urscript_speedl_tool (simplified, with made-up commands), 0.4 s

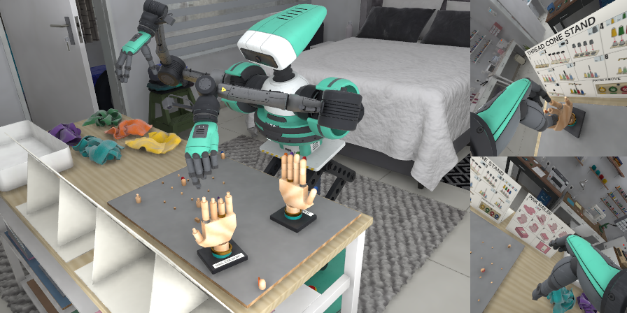R -334 318 1310, -1 100 0, -72 0 -69, 96, tips 15 -12 123, 21 106 124, 4 106 125, -13 107 122, -28 104 102. L -112 471 855, 5 100 -3, 20 2 98, 17, tips 15 -24 125, 15 -70 125, 7 -43 74, -10 -40 66, -21 -39 59. Base. Camera 1512, -3 44 90, 100 6 0

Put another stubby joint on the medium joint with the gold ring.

right: speedl(in_tool([0.000, 0.000, 0.000, 0.00, 0.00, 0.00]), a=5)
right: rq_move(0)
right: set_thumb([0.000, 0.000, 0.000])
right: set_index([0.000, 0.000, 0.000])
right: set_middle([0.000, 0.000, 0.000])
right: set_ring([0.000, 0.000, 0.000])
right: set_little([0.000, 0.000, 0.000])
left: speedl(in_tool([0.073, 0.164, 0.071, 0.04, 0.06, 0.67]), a=5)
left: rq_move(209)
left: set_thumb([0.000, 0.000, 0.000])
left: set_index([0.000, 0.000, 0.000])
left: set_middle([0.000, 0.000, 0.000])
left: set_ring([0.000, 0.000, 0.000])
left: set_little([0.000, 0.000, 0.000])
set_base([0.000, 0.000, 0.000])
